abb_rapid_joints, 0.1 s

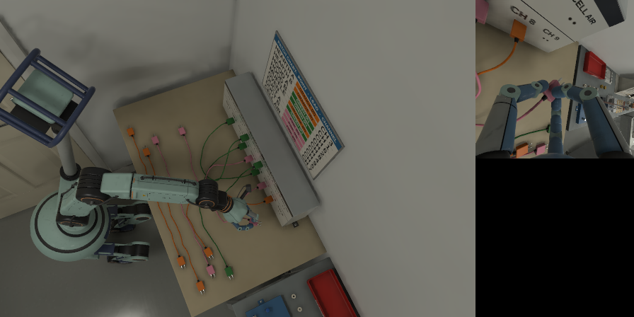R joints 4 7 78 -14 38 80, 672 -84 140, 67 -21 -71, 10 -93 37, 12, tips 0 -20 145, 3 1 138, -15 12 146. Torso joints 5. Base. Camera 496 -347 1478, 9 35 -93, 100 -4 8
MoveAbsJ [4.3,7.0,78.3,-14.0,37.8,80.1], vmax, fine, tool0;
g_MoveTo 12.4;
Set_thumb [0.0,-19.8,145.2];
Set_index [2.6,1.5,138.3];
Set_middle [-15.5,12.2,145.5];
Set_torso [5.2];
Set_base [0.0,0.0,0.0];

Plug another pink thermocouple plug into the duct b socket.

MoveAbsJ [6.4,6.2,78.4,0.1,36.8,60.8], vmax, fine, tool0;
g_MoveTo 0.0;
Set_thumb [0.5,-9.2,140.7];
Set_index [5.2,3.0,139.8];
Set_middle [-8.7,-3.6,139.4];
Set_base [0.2,0.1,0.0];
